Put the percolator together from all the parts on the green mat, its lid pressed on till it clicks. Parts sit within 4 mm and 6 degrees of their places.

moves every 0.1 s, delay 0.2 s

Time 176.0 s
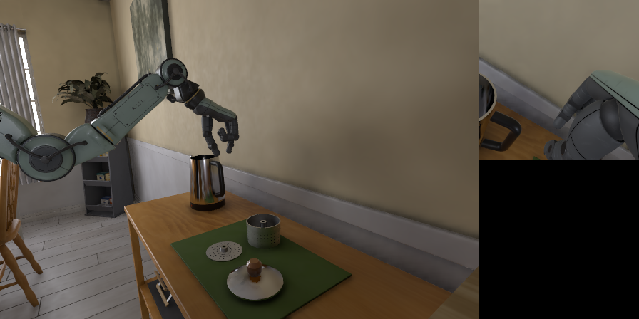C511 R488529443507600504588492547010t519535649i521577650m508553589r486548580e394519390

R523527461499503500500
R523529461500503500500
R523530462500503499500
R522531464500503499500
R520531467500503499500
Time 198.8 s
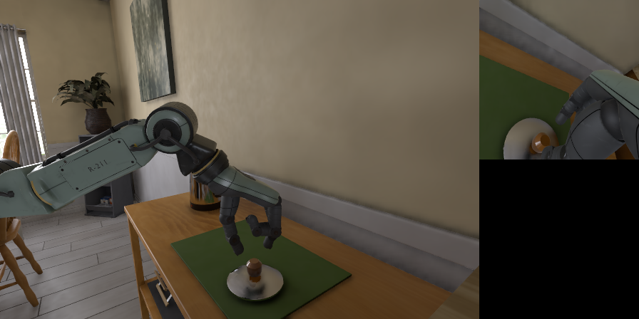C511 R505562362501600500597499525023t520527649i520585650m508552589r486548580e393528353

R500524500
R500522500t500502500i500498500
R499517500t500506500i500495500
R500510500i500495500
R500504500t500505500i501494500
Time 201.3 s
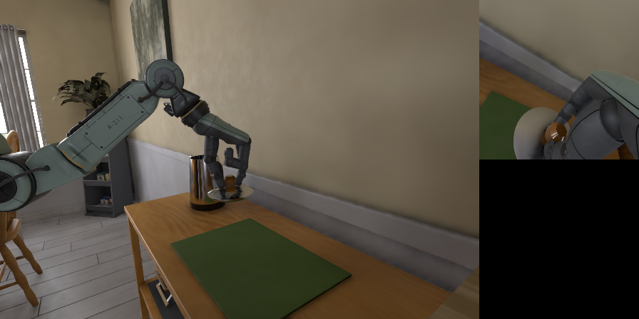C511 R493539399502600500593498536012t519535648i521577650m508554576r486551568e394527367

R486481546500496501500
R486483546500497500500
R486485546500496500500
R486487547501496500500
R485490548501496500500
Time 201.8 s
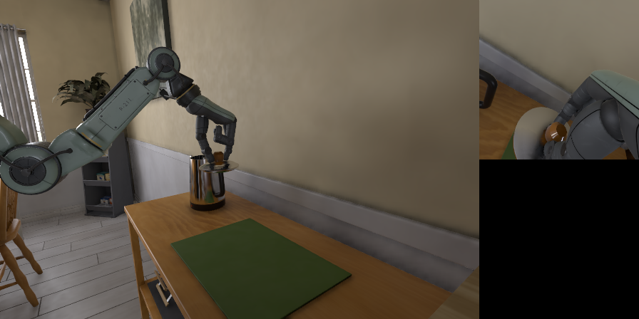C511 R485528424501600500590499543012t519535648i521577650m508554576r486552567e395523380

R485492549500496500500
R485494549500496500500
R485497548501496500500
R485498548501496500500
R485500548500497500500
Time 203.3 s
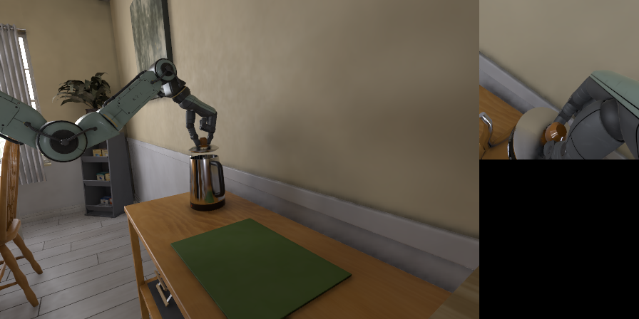C511 R467524478502600501584498555012t520535649i521577650m508554576r486552567e389512408

R500511500
R500507500
R499506499
R500506499
R500505500
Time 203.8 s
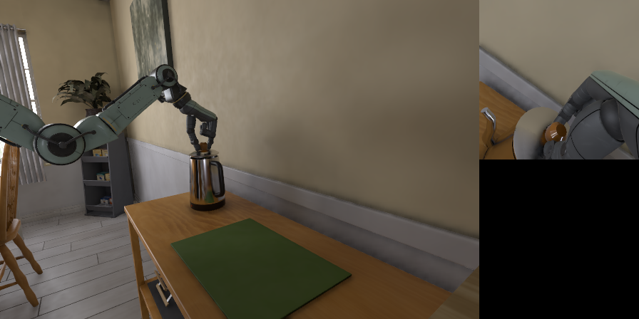C511 R467529478501600501584499555012t520535649i521577650m508554576r486552567e388514407

R500506500
R500510500
R500515500499500500500
R500520500
R500524500
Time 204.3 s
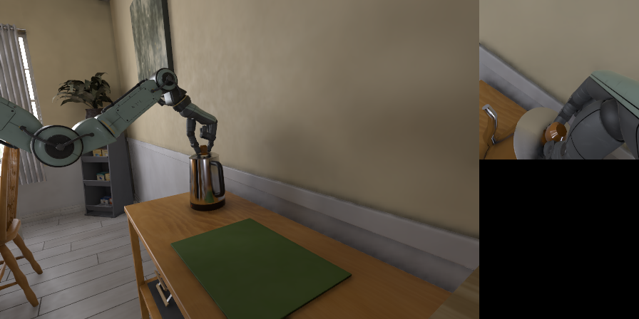C511 R467531478501600501584498555012t520535649i521577650m508554576r486552567e387515406

R500525500
R501524500
R501516500
R500507500
R500501500
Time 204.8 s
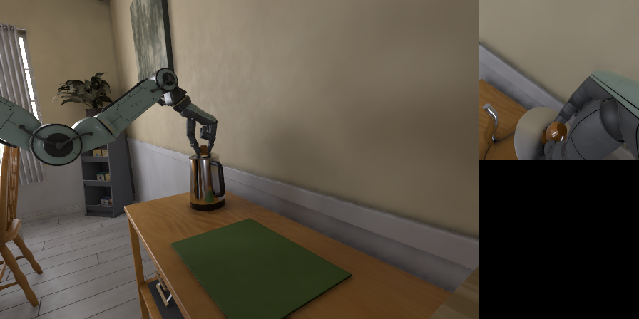C511 R467531478501600500584499555011t520536648i521578650m508554576r486552567e388515407

R500497500
hold
R500497500
hold
Rt501519495
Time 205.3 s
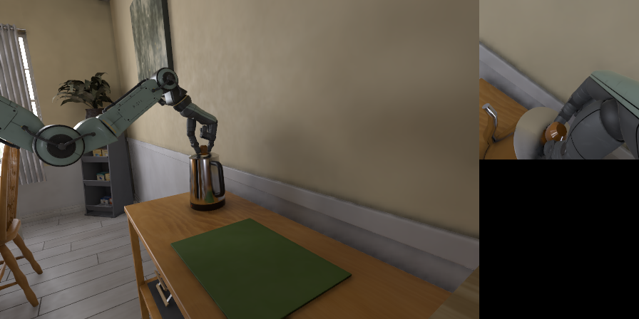C511 R467531478500600500584500555012t520535648i521577650m508554576r486552567e388515407

Rt501514496i502486496
R500499500t500505499i500495499
R500501500t500499500i500501500
hold
Ri500501500
R500500500t500499500i500501500
R500497500t501497500i500503500
R500488500t500492500i499507500m500499504r500498503
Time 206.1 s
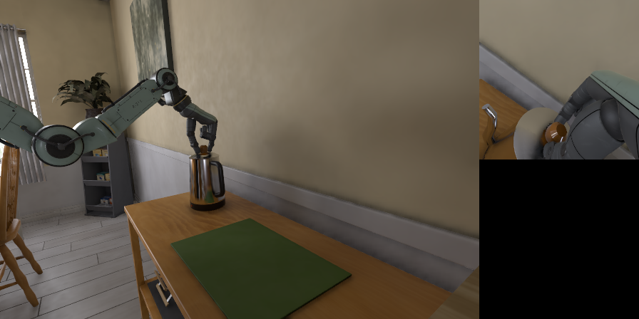C511 R467531478501600500584499555015t519533649i521579650m508554576r486552567e387515407

R499477499t500490500i499510500m500498508r500497507
R496466497t500489500i499511500m500498509r500497508
R494461494t500490500i500510500m500499508r500498508
R491464492i500506500m500500506
R489471490r500500503
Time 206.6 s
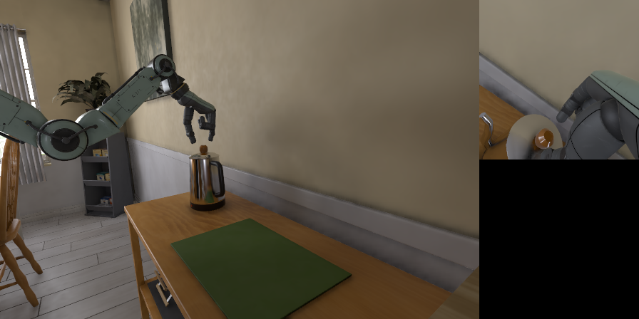C511 R466519477501600500584499555031t520521649i520591650m508552584r487549575e389512409

R490478492t500499500r500500502
R494485495
R497493498
R499499499
hold
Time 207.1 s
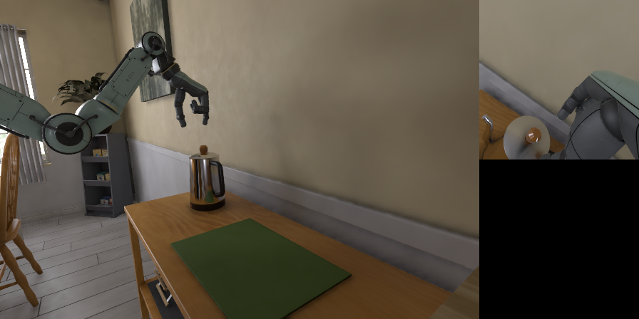C511 R461506473501600500584499555038t519516649i520595650m508552589r487548580e391508410

hold
hold
hold
hold
hold
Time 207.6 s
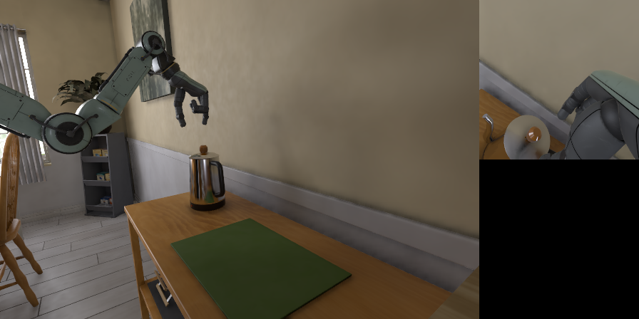C511 R461506473501600500584499555038t519516649i520595650m508552589r487548580e392508411

hold
hold
hold
hold
hold
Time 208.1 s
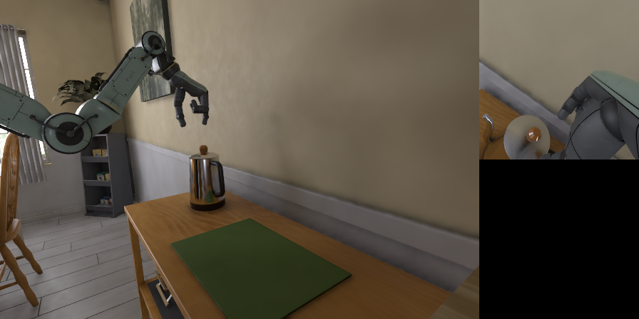C511 R461506473501600500584499555038t519516649i520595650m508552589r487548580e392508411

done
